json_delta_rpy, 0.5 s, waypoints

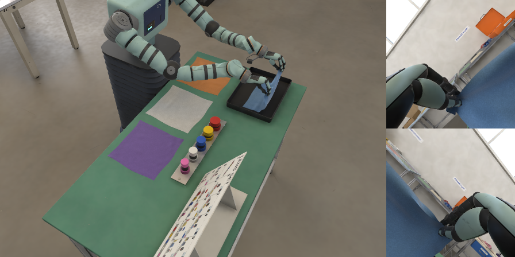R 753 -38 124, 61 1 -79, 79 1 61, 0, tips 13 30 105, 18 42 106, 3 41 106. L 751 155 127, 62 1 -79, -79 -2 -62, 0, tips 12 -32 106, 19 -42 105, 3 -40 107. Base. Camera 982 -1135 1103, -33 56 -76, 87 50 0

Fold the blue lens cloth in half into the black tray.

{"right": {"position": {"x": 5.2, "y": -1.0, "z": -7.9}, "rotation": {"roll": -0.1, "pitch": 0.3, "yaw": 0.0}, "grip": 0.01, "thumb": {"thumb_x": 0.9, "thumb_y": 13.3, "thumb_z": -4.2}, "index": {"index_x": -1.2, "index_y": -8.1, "index_z": -2.9}, "middle": {"middle_x": 0.9, "middle_y": -3.8, "middle_z": -1.8}}, "left": {"position": {"x": 5.1, "y": -0.3, "z": -8.4}, "rotation": {"roll": 0.4, "pitch": 0.7, "yaw": 0.0}, "thumb": {"thumb_x": 1.2, "thumb_y": -14.2, "thumb_z": -4.5}, "index": {"index_x": -1.6, "index_y": 8.3, "index_z": -3.2}, "middle": {"middle_x": 0.7, "middle_y": 5.5, "middle_z": -2.7}}, "base": {"forward": 0.0, "left": 0.3, "turn_left": 0.0}}
